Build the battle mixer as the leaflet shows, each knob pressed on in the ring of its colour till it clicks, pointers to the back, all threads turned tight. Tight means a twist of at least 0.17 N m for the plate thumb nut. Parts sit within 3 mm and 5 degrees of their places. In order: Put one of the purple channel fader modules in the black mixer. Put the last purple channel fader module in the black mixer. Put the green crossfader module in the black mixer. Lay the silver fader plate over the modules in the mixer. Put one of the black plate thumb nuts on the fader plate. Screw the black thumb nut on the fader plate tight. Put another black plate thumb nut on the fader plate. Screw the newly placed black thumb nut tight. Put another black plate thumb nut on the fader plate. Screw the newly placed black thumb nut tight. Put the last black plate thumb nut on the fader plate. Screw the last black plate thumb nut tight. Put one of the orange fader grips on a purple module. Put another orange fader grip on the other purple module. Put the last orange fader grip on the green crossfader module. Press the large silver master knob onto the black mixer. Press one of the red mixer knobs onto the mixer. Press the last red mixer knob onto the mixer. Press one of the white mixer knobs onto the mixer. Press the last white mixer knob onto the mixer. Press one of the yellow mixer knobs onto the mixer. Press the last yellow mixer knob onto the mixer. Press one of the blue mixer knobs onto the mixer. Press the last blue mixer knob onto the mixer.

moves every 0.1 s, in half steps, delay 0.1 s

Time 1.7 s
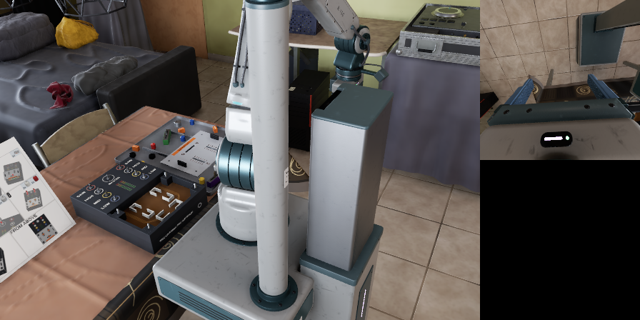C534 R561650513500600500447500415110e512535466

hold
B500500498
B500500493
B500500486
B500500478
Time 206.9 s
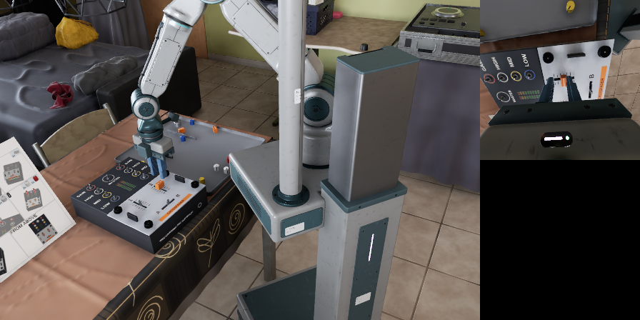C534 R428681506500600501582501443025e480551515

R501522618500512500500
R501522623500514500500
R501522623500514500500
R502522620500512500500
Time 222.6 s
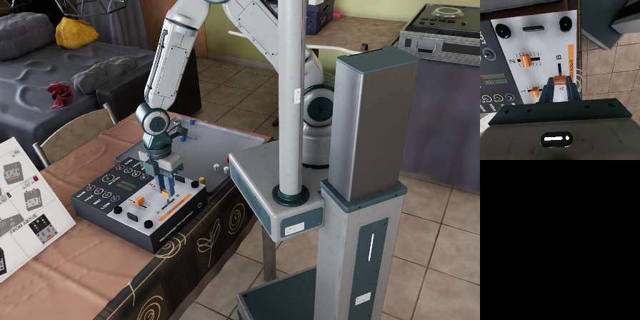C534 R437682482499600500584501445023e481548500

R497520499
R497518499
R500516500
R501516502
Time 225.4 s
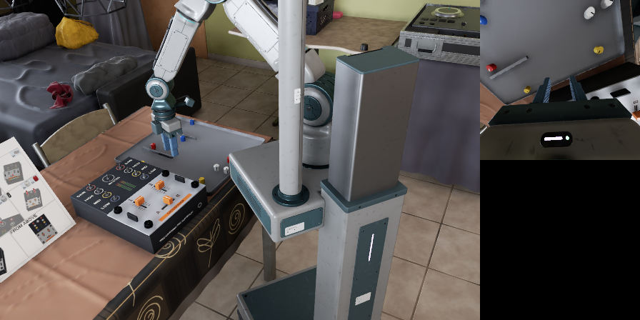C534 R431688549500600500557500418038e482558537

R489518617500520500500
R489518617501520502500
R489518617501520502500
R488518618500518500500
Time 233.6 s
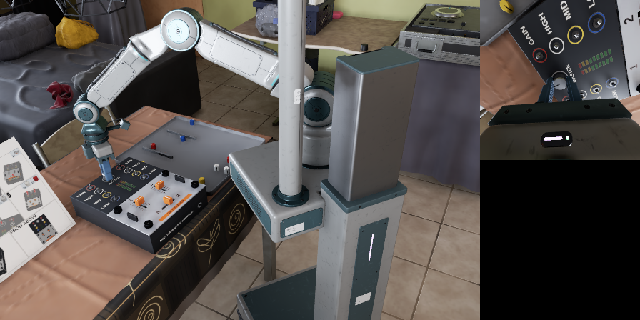C534 R385689516499600500556500417025e458580518

hold
R500494500500500500510
R500494500500500500507
hold
hold
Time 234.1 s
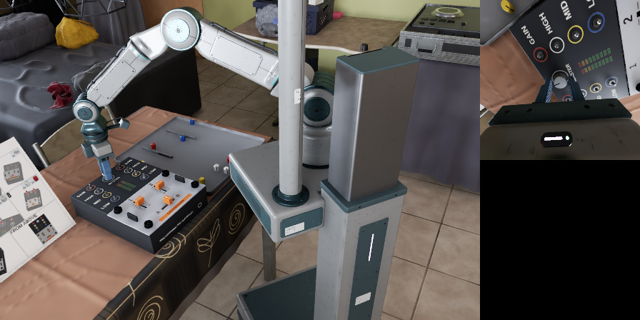C534 R385688516499600500556500417032e458579517

R500494500
R502480499
R506470513
R511468534500498500500
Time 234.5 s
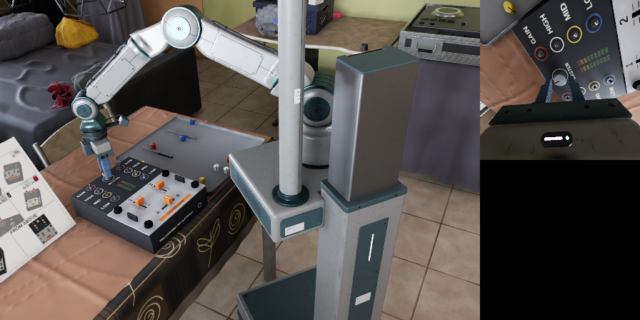C534 R385685516499600500556500417032e459578517

R520480563
R528500591499498498500
R534516610501496497500
R536522618502496499500
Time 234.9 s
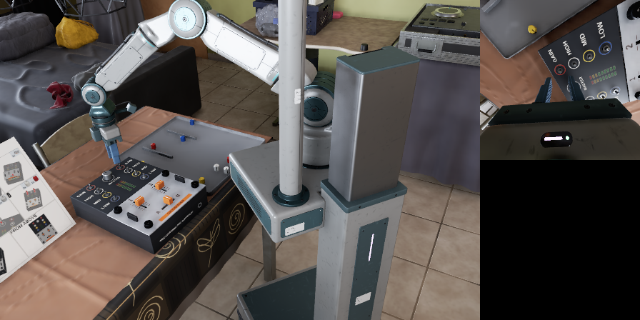C534 R390683532500600500557500418032e463575524

R538524617500496500500
R538528617
R535534616500498500500
R534538614500496500500
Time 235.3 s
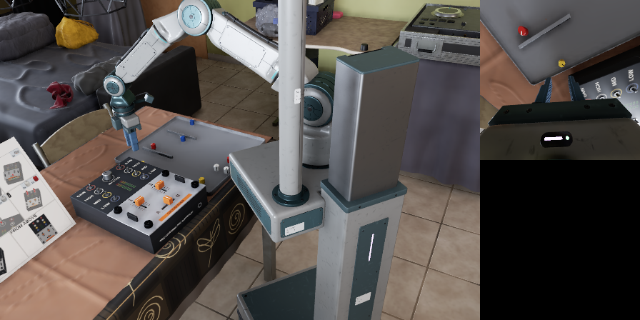C534 R398689558500600500559500419032e467578538

R533540606
R529540597502498499500
R521532576503498501500
R513522549501498502500
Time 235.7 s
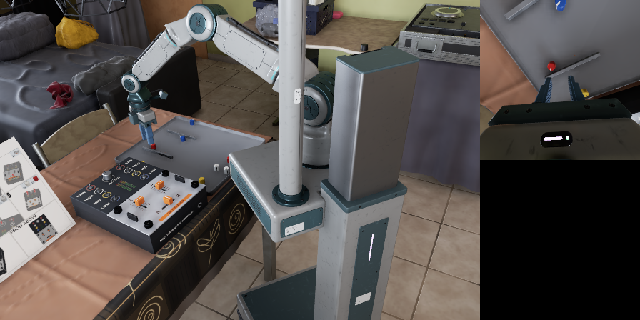C534 R405698582500600500561500421032e471588553

R510510526
hold
hold
R499500498
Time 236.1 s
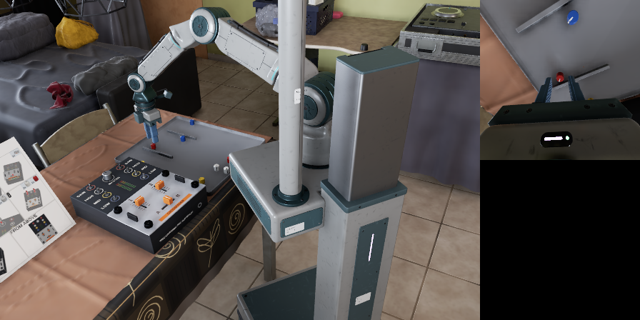C534 R407700585500600500561500421032e472590555

hold
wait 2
R500506500500500500495
R500514500
R501524502
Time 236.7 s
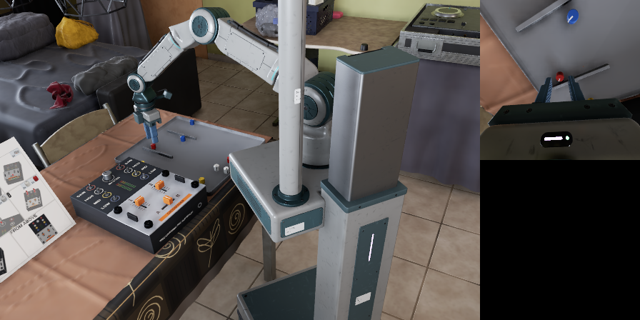C534 R406700585500600500562500421027e472590555

R501530502
R500528500
R498518501
R499508503500498500500
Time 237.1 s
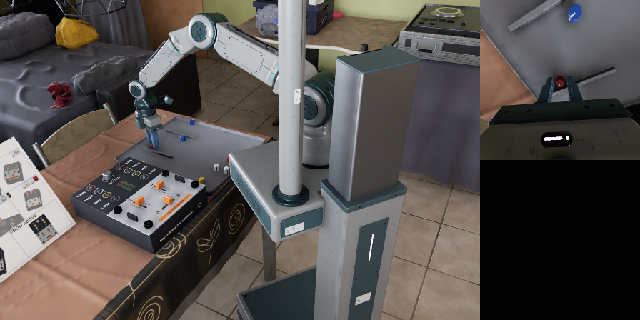C534 R406706585500600500562500421027e471595556

hold
hold
hold
R502500499500500500473
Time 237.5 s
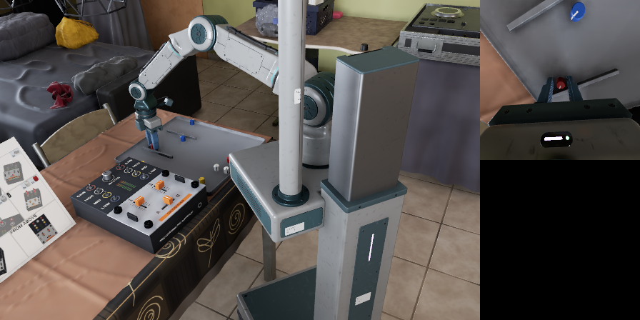C534 R406707585500600500562500422027e471595556

hold
R500500500
hold
R500492500
R500480500
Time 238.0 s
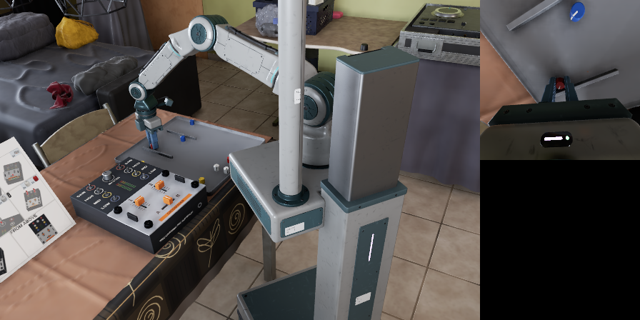C534 R406707585500600500562500422017e471595556

R498462486500506500500
R492446464500516500500e497452469
R484440437500528500500e490442450
R477446411500540500500
